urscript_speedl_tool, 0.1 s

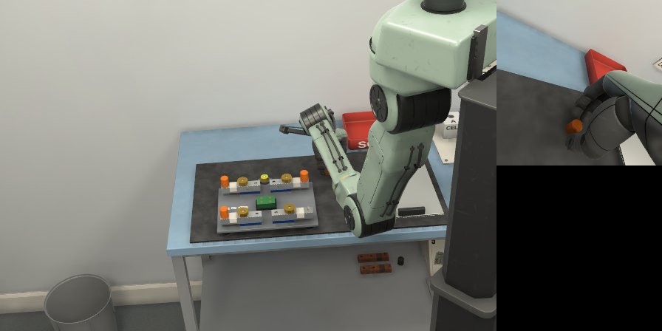R 132 1181 1644, 0 100 0, 44 0 90, 31, tips 19 31 149, 30 81 150, 8 82 150, -13 49 79. Base. Camera 1222, -5 58 81, 100 8 0

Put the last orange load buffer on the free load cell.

speedl(in_tool([-0.006, -0.005, 0.015, 0.00, 0.00, 0.00]), a=5)
rq_move(186)
set_thumb([0.000, 0.000, 0.000])
set_index([0.000, 0.000, 0.000])
set_middle([0.000, 0.000, 0.000])
set_ring([0.000, 0.000, 0.000])
set_base([0.000, 0.000, 0.00])
